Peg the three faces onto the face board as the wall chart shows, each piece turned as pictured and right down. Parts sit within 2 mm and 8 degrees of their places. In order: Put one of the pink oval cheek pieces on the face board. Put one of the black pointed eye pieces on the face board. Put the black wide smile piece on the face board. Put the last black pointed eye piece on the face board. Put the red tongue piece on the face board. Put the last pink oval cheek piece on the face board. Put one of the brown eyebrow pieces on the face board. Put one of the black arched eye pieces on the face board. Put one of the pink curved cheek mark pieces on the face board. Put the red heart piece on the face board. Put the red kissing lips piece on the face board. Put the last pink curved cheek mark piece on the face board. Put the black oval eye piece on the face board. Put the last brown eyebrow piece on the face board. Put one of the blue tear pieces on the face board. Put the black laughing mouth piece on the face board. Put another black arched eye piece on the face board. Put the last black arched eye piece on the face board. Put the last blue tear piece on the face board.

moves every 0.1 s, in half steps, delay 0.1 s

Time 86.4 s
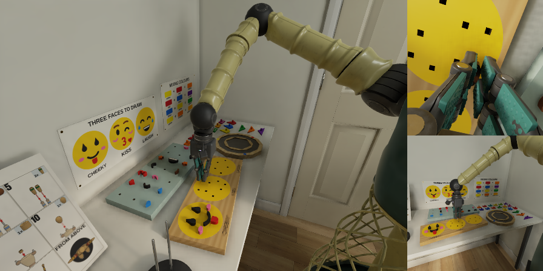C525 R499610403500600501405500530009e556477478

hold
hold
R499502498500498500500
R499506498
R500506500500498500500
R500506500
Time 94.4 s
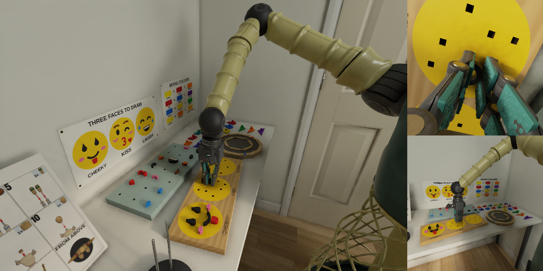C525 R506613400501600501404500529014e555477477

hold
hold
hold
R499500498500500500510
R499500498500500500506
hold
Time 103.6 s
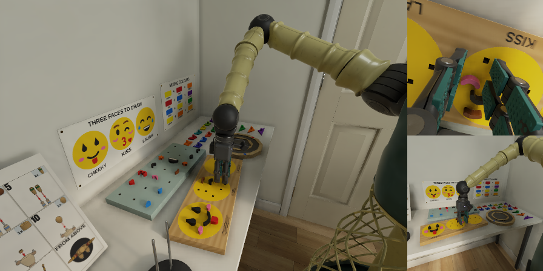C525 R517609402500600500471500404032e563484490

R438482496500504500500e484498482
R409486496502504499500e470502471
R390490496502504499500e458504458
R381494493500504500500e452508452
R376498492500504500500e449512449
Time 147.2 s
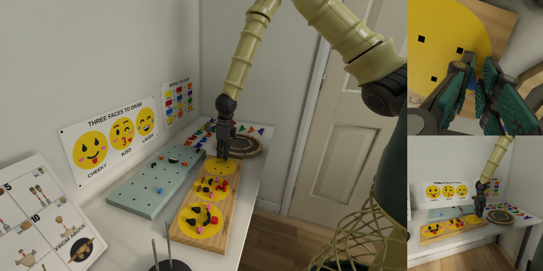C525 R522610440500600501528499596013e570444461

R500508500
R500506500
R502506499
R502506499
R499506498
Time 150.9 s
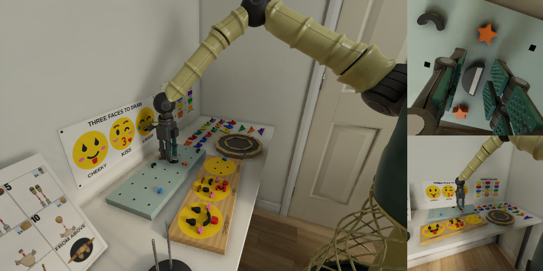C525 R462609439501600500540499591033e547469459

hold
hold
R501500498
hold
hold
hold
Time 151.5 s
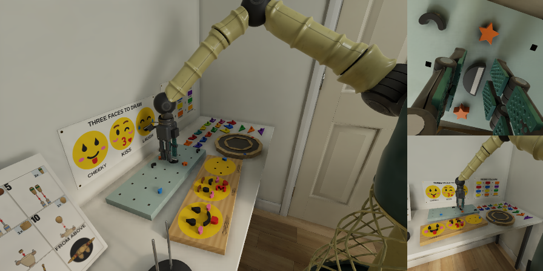C525 R462609438501600500540500591033e547469459

R500512500
R500524500
R499520498
R501508498500500500482
R502502499
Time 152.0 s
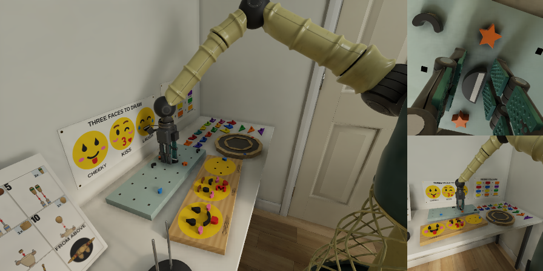C525 R462613438501600500540500591033e546471459

R502500499
hold
R500498500
R500486500
R501474498500498500500
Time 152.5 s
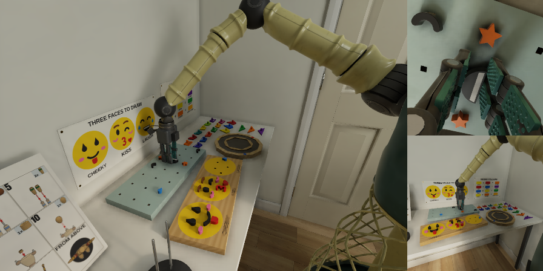C525 R462612438501600500540500591023e546470459

R511466495500488500500
R525466492500474500500
R551470489500452500500e540474534
R578476482500432500500e550472547
R601484475500424500500e554472548
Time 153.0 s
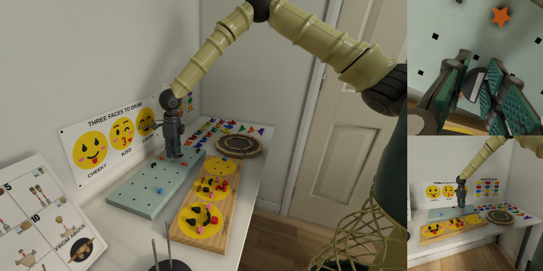C525 R472604436500600500507500600023e555464465

R614492469502424499500e556474546
R618500468502424499500
R618500470499424498500
R619500472499426498500e551486543
R617500473501424498500e545490538
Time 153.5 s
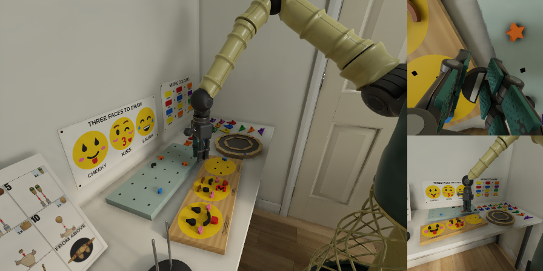C525 R500604428499600500446499584023e567458474

R603504475501424498500e537496533
R585506478501428498500e527504527
R562512485499440498500
R539518490499458498500
R521524494499478498500
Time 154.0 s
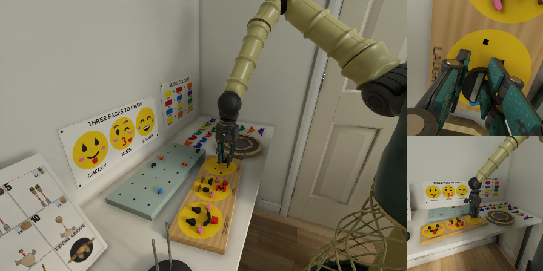C525 R524606423500600500405500533023e576457482

R509522495
R504514499
R501504502500500500500
R500500500
hold
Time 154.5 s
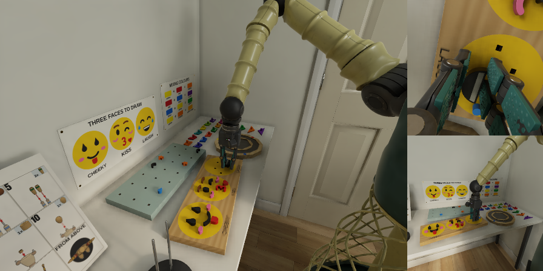C525 R525609423500600500404500530023e574459482

hold
R500502500502500499500
R498504501
R498506501
R500506500
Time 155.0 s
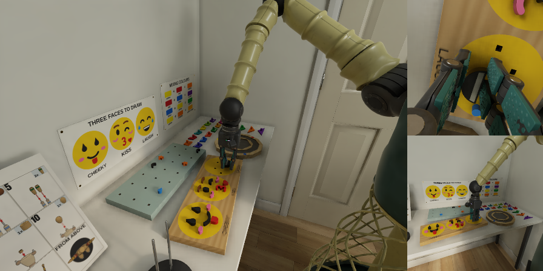C525 R525610423501600501404500529023e573459481

R500506500
R499508498e494506500
R499508498e494506500
R500508500e496504499
R500506500e496504499
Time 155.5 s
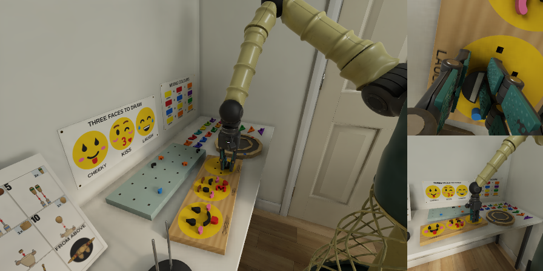C525 R525612423501600501404501530023e571460481

R500506500e496504499
Re498502499
R500500500
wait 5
R499500498500500500510
R499500498500500500506
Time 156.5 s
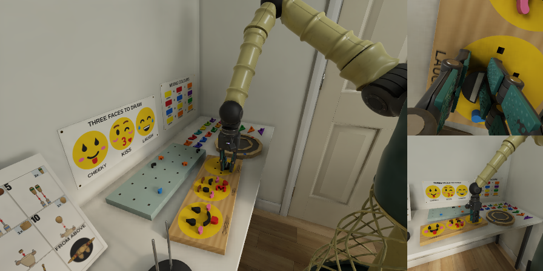C525 R525613423501600501404501530023e571460481

hold
hold
hold
R500488500
R500474500
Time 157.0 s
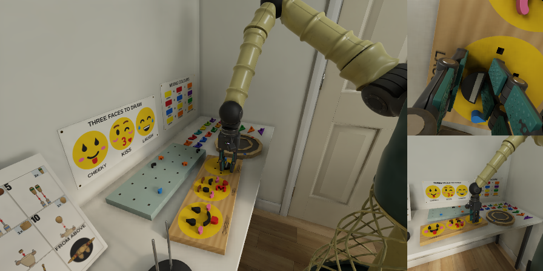C525 R525613423501600501404501530030e571460481

R495470506
R486476515500502500495
R466482533502504499500
R446486550500506500500e517516528
R433490562500506500500e516528537
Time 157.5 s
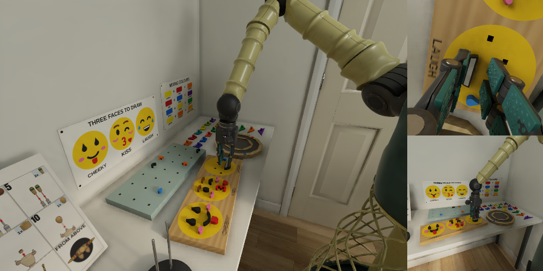C525 R521607426501600501405500531025e575459483

R429496570501506502500e510532533
R426500573501506502500e504532526
R426500573500506500500e498532521
R433502567500506500500e493530517
R442508557502508501500e489528512
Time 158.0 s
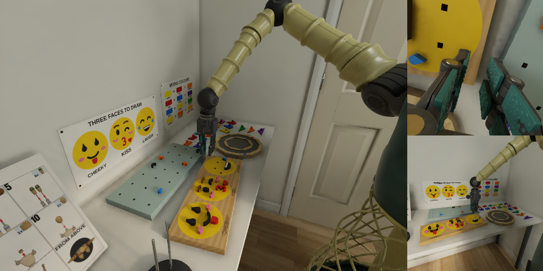C525 R500606447501600500407501537025e577469493

R456512541502506501500e487522504
R472516525501504502500
R485510513
R497504505
hold
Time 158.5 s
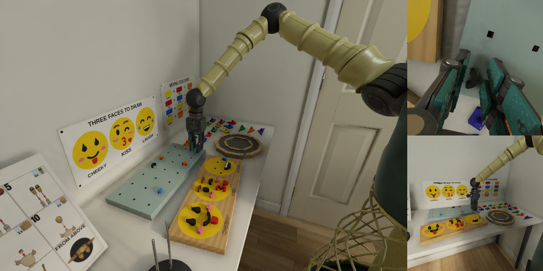C525 R492609456501600500409501540025e575473494

hold
R499498498
hold
R499504498
R502516499
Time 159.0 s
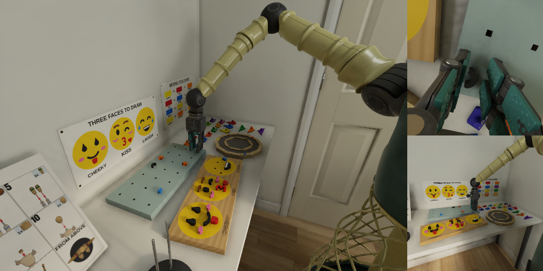C525 R492609456500600500409500540025e575473494

R500522500
R500516500
R499508498500500500484
hold
hold
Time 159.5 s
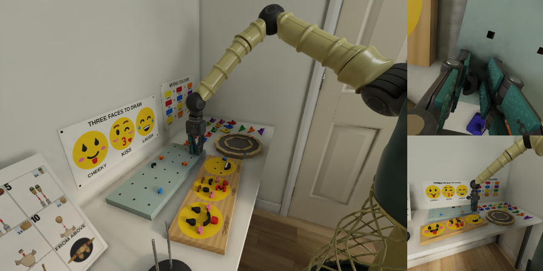C525 R492613456501600500409500540017e573475493

hold
R502494499
R502484499
R503472497
R511466488502498499500e518484503
R527466471502496499500
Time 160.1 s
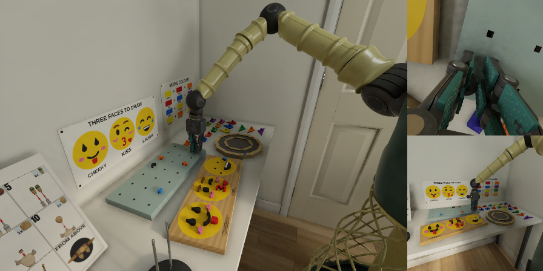C525 R492609455500600500408500540014e576472494

R556472443500492500500
R577478422500490500500e517458487
R583490416499490498500e507462481
R575504425499490498500e497472478
R555514446499492498500e490486480
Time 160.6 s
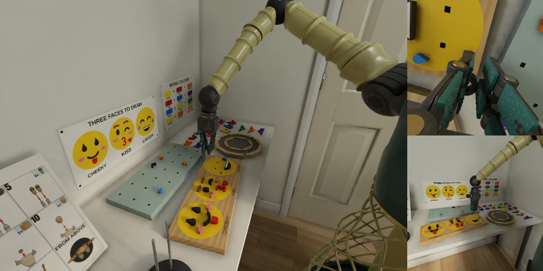C525 R507604440500600501406499534014e579464490

R534520467499494498500e488498487
R518522482
R508522491
hold
hold
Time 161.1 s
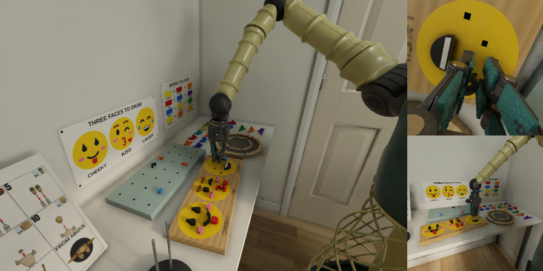C525 R515609432501600501404500530014e575463486

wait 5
R500500500
hold
hold
hold
R502502499
R502506499500498500500
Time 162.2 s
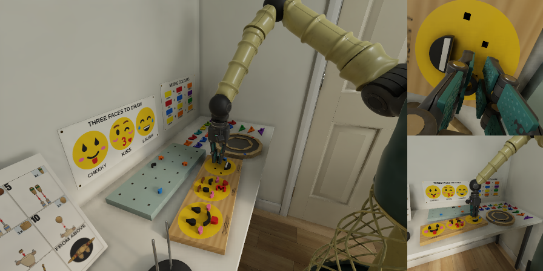C525 R515609432500600501404500530014e575463486

R500506500
R499506498
R499506498
R500508500
R500510500
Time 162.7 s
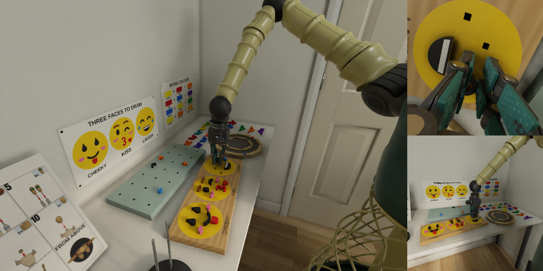C525 R515611432501600501404500529014e574463486

R500510500
R500508500
R500506500
hold
hold
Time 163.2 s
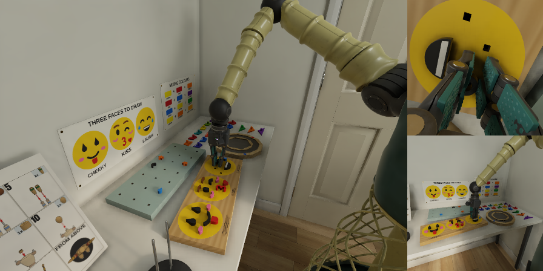C525 R515613432501600501404500529014e572464485

R500500500500500500510
R500500500500500500506
hold
hold
hold
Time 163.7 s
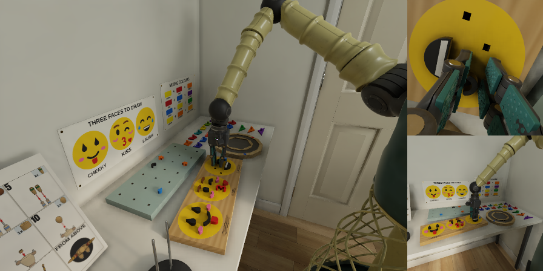C525 R515613432501600501404500529021e572464485

R502488499
R500474500e515492508
R489470497e512494507
R474476497500502500503e502498501
R443482497500504500500e484504490
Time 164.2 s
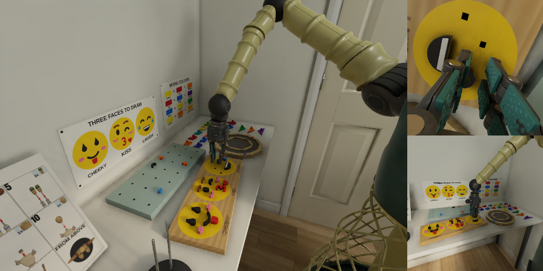C525 R513608432500600501404500529022e575463486

R413484495500506500500e464516479
R391490492502506499500e448526472
R379496493500506500500e439532466
R374498492e436534461
R374500492501504502500e437538459
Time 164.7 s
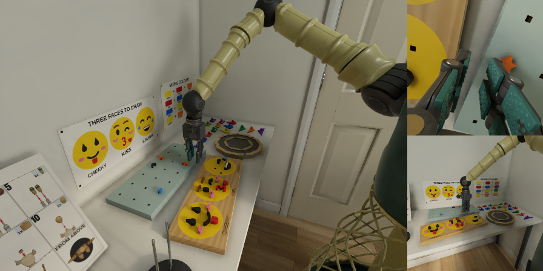C525 R484606430502600501406501534024e561470479

R374500492501506502500e438540456
R374500492501506502500e437542450
R385502493499506504500e442542453
R402508494499506504500e449542457
R428512497501506502500e460538466
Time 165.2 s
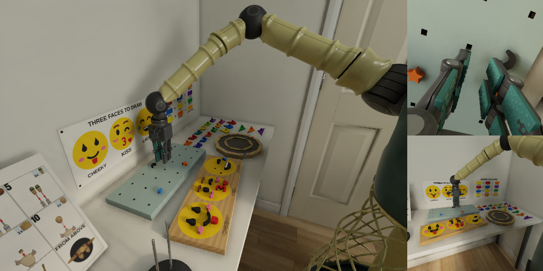C525 R455607429501600500408501538024e547479468

R453514498
R476512497
R492504500
R500498500
hold
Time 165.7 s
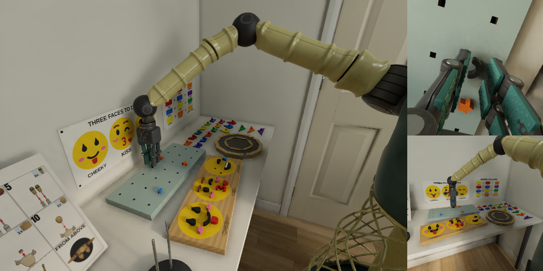C525 R446609429501600501409501540024e540486463

hold
hold
R500512500
R500524500
R502522499
R501510498501502502484
